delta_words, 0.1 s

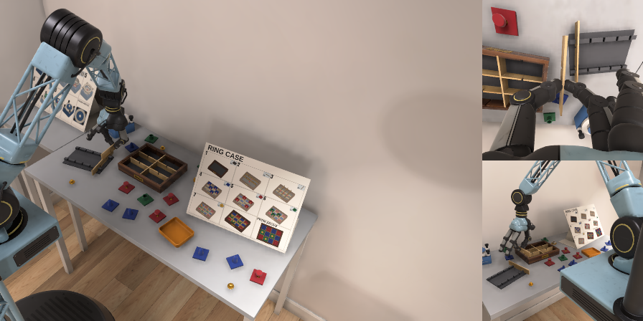R -428 1069 1277, -9 100 3, -92 -9 39, 0, tips 0 -11 175, 30 104 172, 0 9 178, -30 104 172. Camera 1987, 7 65 75, 99 -11 0

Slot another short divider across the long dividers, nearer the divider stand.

R right 65 down 2 away 3 tipnear 1 cw 5t500517492i500495503m500471484r500495503
